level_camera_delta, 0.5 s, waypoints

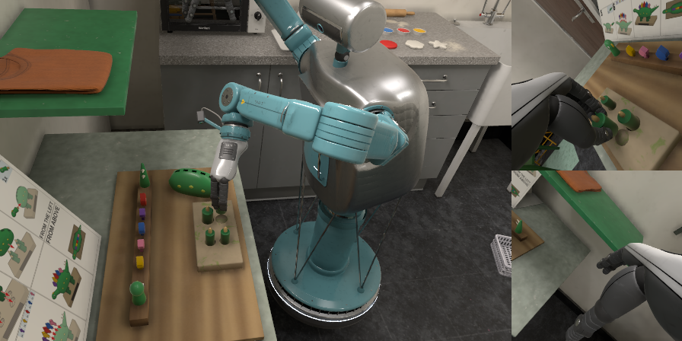R -88 372 1074, 0 100 0, -97 0 -25, 96, tips 15 -12 123, 21 106 124, 4 106 125. L -27 623 645, -1 99 -11, 10 12 99, 18, tips 14 -27 125, 21 -60 126, 4 -60 125. Base. Camera 720, 5 63 77, 100 -8 0

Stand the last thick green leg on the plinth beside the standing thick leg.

R500500500 L503524503501499499485t502485496i499511496m500504498 B500500500
